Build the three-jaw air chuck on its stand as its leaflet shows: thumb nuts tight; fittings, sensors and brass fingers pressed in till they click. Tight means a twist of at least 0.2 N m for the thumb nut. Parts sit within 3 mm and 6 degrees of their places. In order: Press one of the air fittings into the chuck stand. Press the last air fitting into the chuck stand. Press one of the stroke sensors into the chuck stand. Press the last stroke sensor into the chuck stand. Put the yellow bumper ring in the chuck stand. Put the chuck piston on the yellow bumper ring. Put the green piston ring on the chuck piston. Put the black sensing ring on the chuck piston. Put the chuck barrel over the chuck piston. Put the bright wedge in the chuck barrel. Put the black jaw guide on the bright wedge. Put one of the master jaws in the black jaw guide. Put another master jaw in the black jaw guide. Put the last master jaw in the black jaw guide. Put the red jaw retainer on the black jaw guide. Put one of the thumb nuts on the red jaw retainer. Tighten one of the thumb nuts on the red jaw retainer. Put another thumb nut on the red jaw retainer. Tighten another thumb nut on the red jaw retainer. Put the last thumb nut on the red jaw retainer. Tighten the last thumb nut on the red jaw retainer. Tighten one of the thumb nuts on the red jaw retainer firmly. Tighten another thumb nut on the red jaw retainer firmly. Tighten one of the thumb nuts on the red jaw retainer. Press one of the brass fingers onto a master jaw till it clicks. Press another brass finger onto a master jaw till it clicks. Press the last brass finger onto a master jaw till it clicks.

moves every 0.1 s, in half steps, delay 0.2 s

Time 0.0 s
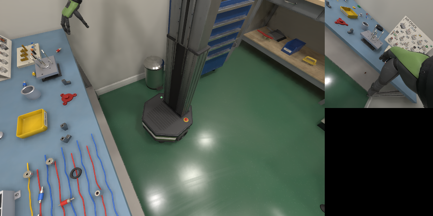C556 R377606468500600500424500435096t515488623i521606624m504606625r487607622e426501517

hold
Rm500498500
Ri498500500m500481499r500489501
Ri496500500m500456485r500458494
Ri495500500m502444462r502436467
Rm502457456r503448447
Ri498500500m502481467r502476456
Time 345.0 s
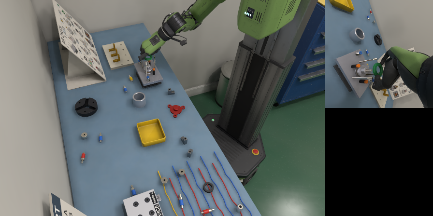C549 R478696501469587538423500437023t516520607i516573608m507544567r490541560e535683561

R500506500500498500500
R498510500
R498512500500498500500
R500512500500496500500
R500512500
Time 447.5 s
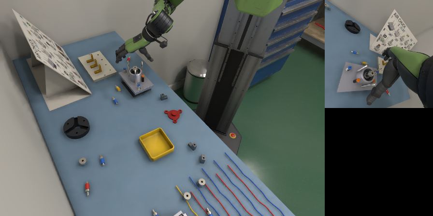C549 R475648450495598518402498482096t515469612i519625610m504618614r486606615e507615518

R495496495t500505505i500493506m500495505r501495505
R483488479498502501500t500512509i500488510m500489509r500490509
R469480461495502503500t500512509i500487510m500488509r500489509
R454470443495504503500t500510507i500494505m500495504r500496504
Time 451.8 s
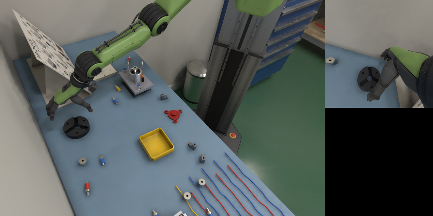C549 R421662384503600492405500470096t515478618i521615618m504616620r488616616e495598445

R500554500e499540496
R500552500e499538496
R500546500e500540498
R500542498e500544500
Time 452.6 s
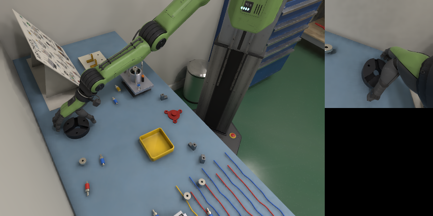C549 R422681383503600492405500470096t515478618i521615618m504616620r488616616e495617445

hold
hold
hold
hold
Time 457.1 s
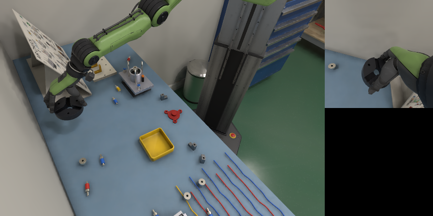C549 R421649383502600492405500470096t515492624i521603625m504601625r488596622e495586446

R502482500e500470494
Re499490498
hold
hold
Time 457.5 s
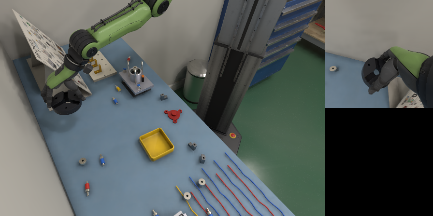C549 R421643384503600492405500470096t515492624i521603625m504601625r488596622e495578446

hold
R500492498
R500476498
R500458502501502502500
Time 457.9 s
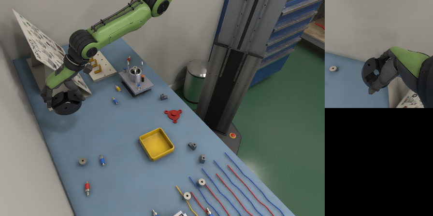C549 R421643383503600492405500470096t515492624i521603625m504601625r488596622e495578446

R500450515501506502500i498474504
R505456530502512500500
R512470550502516500500
R518484566502520500500
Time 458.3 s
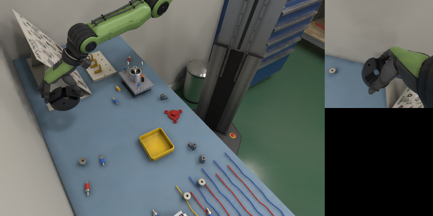C549 R421635385501600493404499473096t515492624i521603625m504601625r488596622e495582451

R528494577501522502500
R535496583500524502500
R543498583500524502500
R552496581501522502500
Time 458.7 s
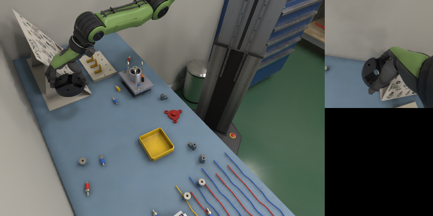C549 R424632398499600493401498485096t515492624i521604625m504601625r488596622e496590463

R561494579501518502500
R565492576501516504500
R569496571499514504500
R572504568499510504500
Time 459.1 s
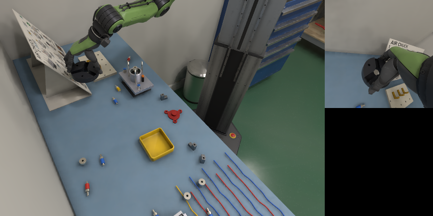C549 R436632417495600494400495503096t515492624i521604625m504601625r488596622e499597487

R573516564500502502500
R573526562500496502500
R572534557500490500500
R571536553499486498500
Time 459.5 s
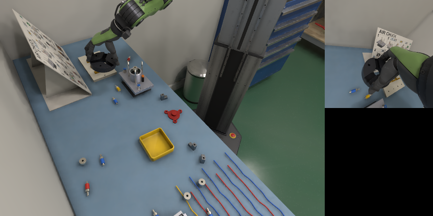C549 R451634432492599493401492507096t515492624i521604625m504601625r488596622e503597507

R569534544499486496500
R563528538500488494500
R554522530498490493500
R549518527497490495500
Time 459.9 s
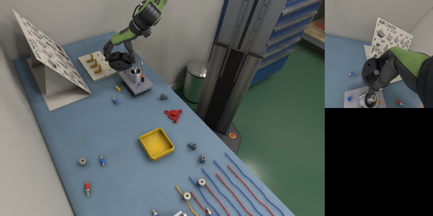C549 R465641443494599491400494498096t515492624i521604625m504601625r488596622e508594523

R540512522499492496500
R531508516499494496500
R519504507
hold
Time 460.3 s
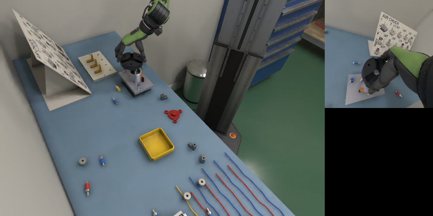C549 R473644448498599490400497492096t515492624i521604625m504601625r488596622e510591529

hold
R502498500
hold
hold
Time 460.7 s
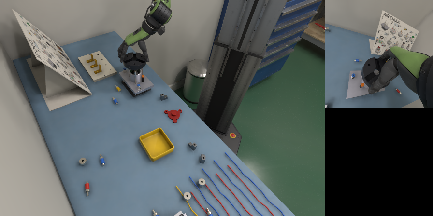C549 R476645449499599489400498491096t515492624i521604625m504601625r488596622e510591531

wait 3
R502498499
hold
hold
R502498500t500545501i498474504m501482500
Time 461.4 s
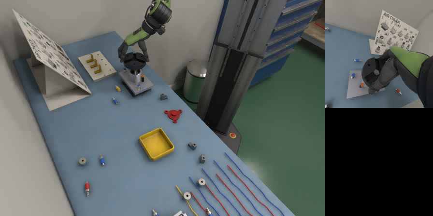C549 R476645449499599490400498491096t515492624i521604625m504601625r488596622e510591531

hold
hold
R502494500
R502492500
R502492499
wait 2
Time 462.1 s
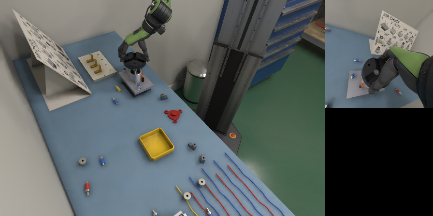C549 R476644449499599490400498491096t515492624i521604625m504601626r488596622e510590531

R502498500
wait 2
R502502500
R501508502500498498500
R501508502
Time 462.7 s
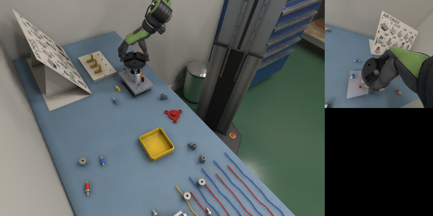C549 R476644449499599490400498491096t515492624i521604625m504601626r488596622e510590531

R502504500
hold
hold
hold
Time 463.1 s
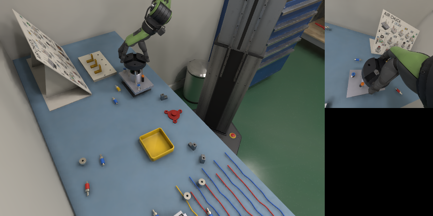C549 R476646449500599490400499490096t515492624i521604625m504601626r488596622e511591531

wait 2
R502500500
hold
R502502500t499544501i499475504
R502502500
R502504500
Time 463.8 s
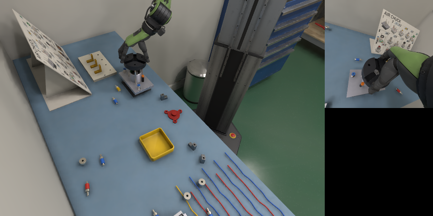C549 R476646449500599490400499490096t515492624i521604625m504601626r488596622e511591531

R502506500e500508500
R502506499e500512500
R500506498e500512500
R500506500e500508500
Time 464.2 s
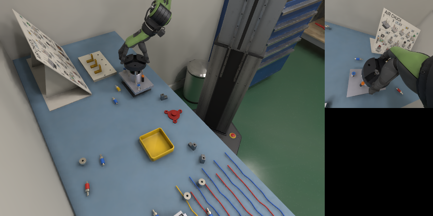C549 R476647450500599490400499490096t514492624i521604625m504601626r488596622e511591531

R502508500e500510500
R502508500e500510500
R502508500t501544501r500495501e500510500
R502508500e500510500
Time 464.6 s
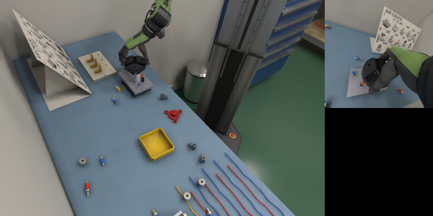C549 R476649449500599490400499490096t514492624i521604625m504601626r488596622e511594531

R502508500e500510500
R500508500e500510500
R502508500e500510500
R502508499e500510500
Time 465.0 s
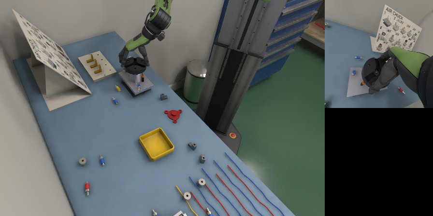C549 R476651450500599490400499490096t514492624i521604625m504601626r487596622e511596531

R502508499e500510500
R500506500e500510500
R502506500e500508500
R502506500e502508500
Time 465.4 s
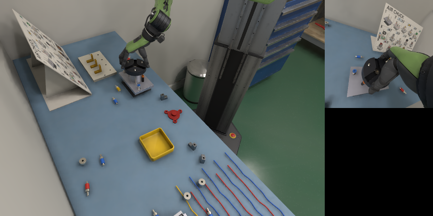C549 R476654449500599490400499490096t515492624i521604625m504601626r487596622e511598531

R502506500e502508500
R502506500e500508500
R502504499
R502502499
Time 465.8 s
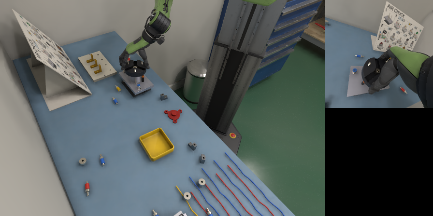C549 R476656450500599490400499490096t515492624i521604625m504601626r487596622e511600531

R500502500
R502502500
Re498504500
R502500500
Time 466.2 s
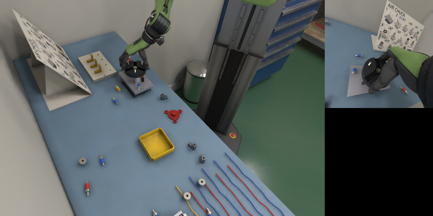C549 R476656449500599490401499490096t515492624i521604625m504601626r487596622e511601531

R500500500
hold
hold
R500498500
hold
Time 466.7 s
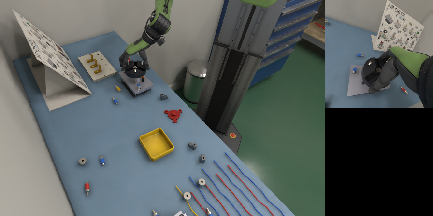C549 R476656449500599490400499490096t515492624i521604625m504601626r487596622e511601531

hold
Rt501543502i498476504r501495501
R500500500t501539503i498478504m501483501
Rt500517503i499490503m501493501r501498500
R500502500t499500500i501500500m500501500r500501500
Rt500499500i500501500m500502500r500502500
Rt500498500i500502500m500503500r500503500
Rt500498500i500503499m500504500r500504500
Rt500497499i500504498m500505499r500511498
